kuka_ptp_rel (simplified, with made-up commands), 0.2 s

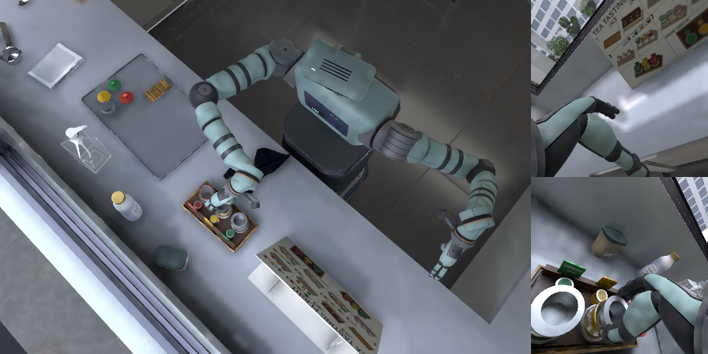R joints 107 39 -82 95 103 -117 148, 575 -49 89, 0 0 -100, 87 -50 0, 46, tips 13 9 104, 18 67 105, 3 69 105. L joints -35 57 80 124 118 -109 48, 253 563 144, 0 -1 -100, -94 -34 0, 81, tips 13 10 103, 18 -89 104, 3 -89 105. Torso joints 170. Base. Camera 781 306 1479, -26 -22 -94, -68 73 2

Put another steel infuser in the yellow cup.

R: PTP_REL {A1 -0.96, A2 -0.23, A3 0.62, A4 -0.06, A5 -0.70, A6 -0.48, A7 0.16}
R: GRIP(31.1)
L: PTP_REL {A1 -0.09, A2 0.09, A3 0.22, A4 -0.05, A5 0.18, A6 -0.04, A7 0.05}
SET_torso({t1 -0.9})
